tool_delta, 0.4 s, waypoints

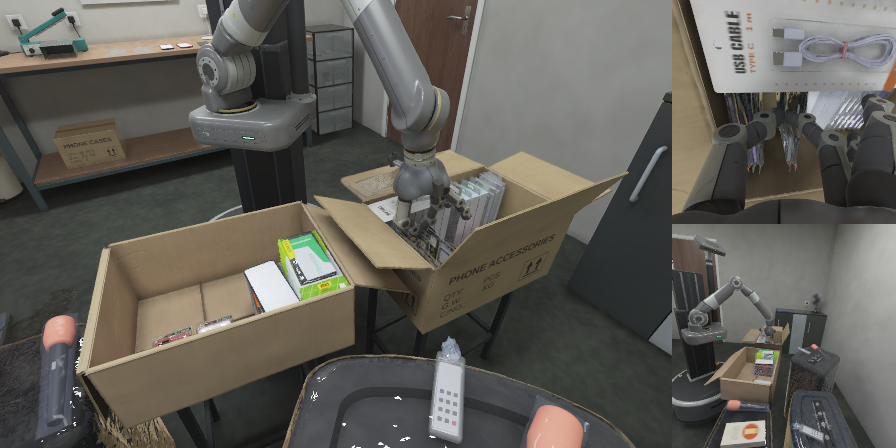R 185 473 642, 14 99 7, 88 -16 44, 0, tips 0 -11 176, 30 106 171, 0 8 178, -30 107 170. Camera 1075, -1 58 81, 100 2 0

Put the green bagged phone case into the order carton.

R499504478500501501500t500511495i500490505m500483492r500489505
